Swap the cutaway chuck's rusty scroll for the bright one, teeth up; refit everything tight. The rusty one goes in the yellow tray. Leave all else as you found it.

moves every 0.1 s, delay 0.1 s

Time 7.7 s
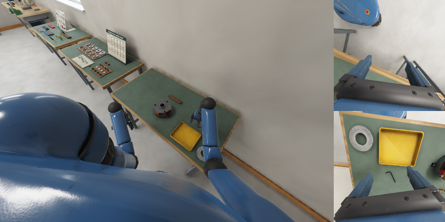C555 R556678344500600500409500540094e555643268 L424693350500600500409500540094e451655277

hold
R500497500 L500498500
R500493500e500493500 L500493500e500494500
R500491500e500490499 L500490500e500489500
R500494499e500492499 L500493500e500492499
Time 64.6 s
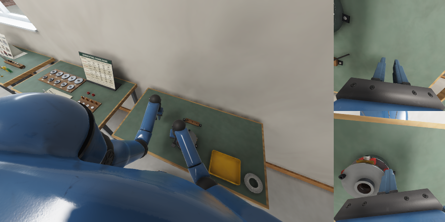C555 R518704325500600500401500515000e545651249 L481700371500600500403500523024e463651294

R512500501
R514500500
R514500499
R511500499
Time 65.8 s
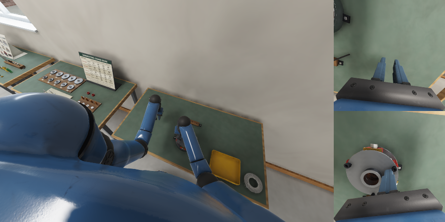C555 R526704332500600500401500515000e545649255 L481700371500600500403500523024e462651294

R488500499
R486500501
R486500502
R489500504
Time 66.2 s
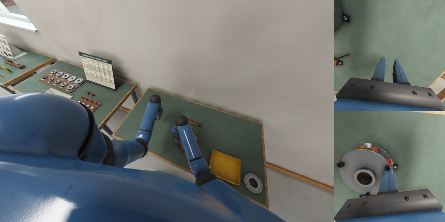C555 R521704333500600500401500515000e544648256 L481700371500600500403500523024e462651294

R493499503
hold
hold
hold
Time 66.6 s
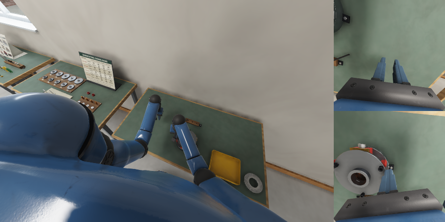C555 R518704334500600500401500515000e543647258 L481700371500600500403500523024e463651294

hold
hold
R501500500
hold
hold
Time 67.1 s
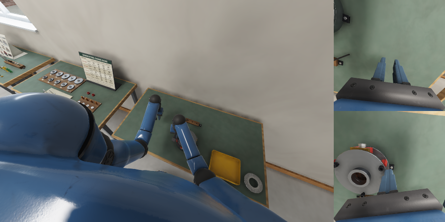C555 R519704334500600500401500515000e543647258 L481700371500600500403500523024e463651294

hold
R501492500 L505499494500502500500
R503485499 L512498487500505500500
R514484494500502500500 L522497477500509500500
R528486488500504500500 L531496467500512500500
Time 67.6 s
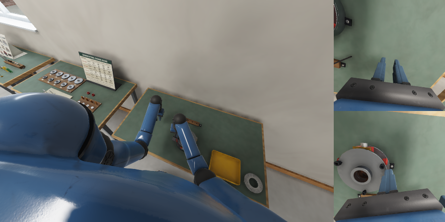C555 R519701334500600500401500515000e543648258 L484700368500600500404500527024e463652292

R542492483500505500500 L537495460500515500500
R551497480500506500500 L540494457500516500500
R555500479500507500500 L541496457499517500500
R556500478500508500500 L541497457499517500503
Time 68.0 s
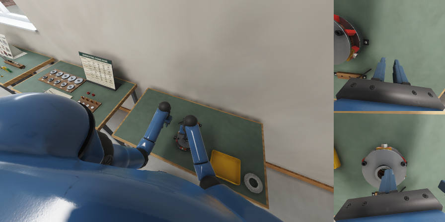C555 R536697327500600500403500523000e550651250 L499698352500600501412499547024e464654282

R555501479500508500500 L541498457500516499500
R555501479499507499500 L538501459499516499500
R555501479499507499500 L529508470499512499500
R555503479500507499500 L518515481500507500500
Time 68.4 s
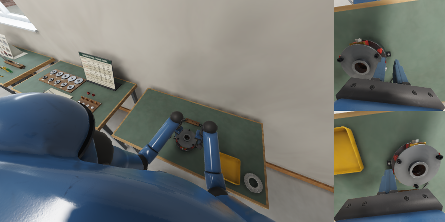C555 R561697318499600500406499534000e555654239 L517697333500600500427499568025e464655275

R556504479500507499500 L509516491500503500500
R555504479500507499500 L503512498
R552505481500507499500 L500506500
R546505483499506499500
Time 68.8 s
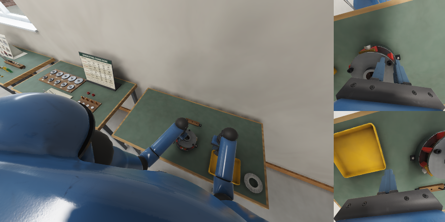C555 R585699308499600500410499544000e559655234 L522703328499600500431499572027e464655274

R533503488499504499500
R521502493500503499500 L500500500500500500473
R510501497
hold
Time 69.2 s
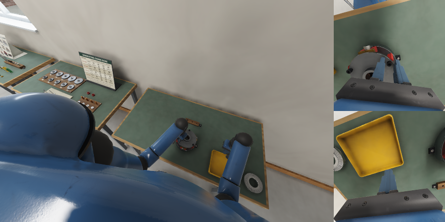C555 R601700302500600500414500550000e561655234 L522704328500600500431500572027e464655273

hold
R500499501500500500500
hold
R500500500
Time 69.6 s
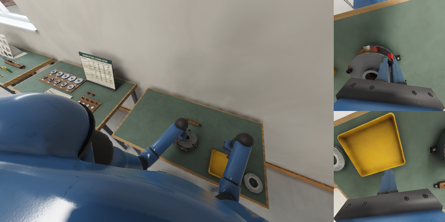C555 R601700302500600500414500551000e561655234 L522704328500600500431500572012e464655273

hold
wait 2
R494499504500498500500 L499497500
R487498510500496500500 L500494500
R476497518500493500500 L500493500
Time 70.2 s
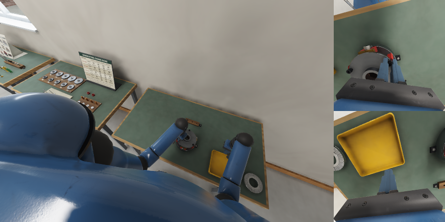C555 R600700303500600500413500550000e561655234 L522703328500600500431500572012e464655273

R465496526500489500500 L500492501
R458495532500487500500 L499488501
R454495535500486500510 L495484501499499500500
R453496535500486501508 L483484503499495500500
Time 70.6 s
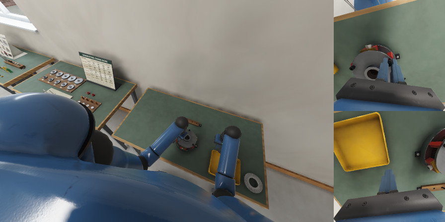C555 R586699314500600500407501536000e560654240 L522699328500600500431500572012e464655274

R453497535500486501514 L469488506500490500500
R453498535501485500500 L455497509500486500500
R453498535501485500517 L448509510500484500500
R453499534500486501500 L459525508500488500500
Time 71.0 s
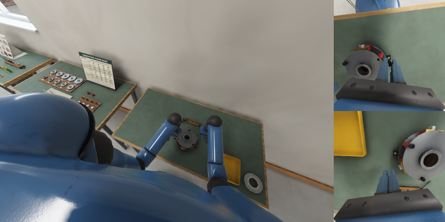C555 R565698330501600500401501514006e557651251 L509695331500600499422500562012e460656271

R456500533500487501520 L475538505501493501500
R468507525500490501500 L489545503501496501500
R482515515501494501500 L497545501
R493516506501497500500 L501535500
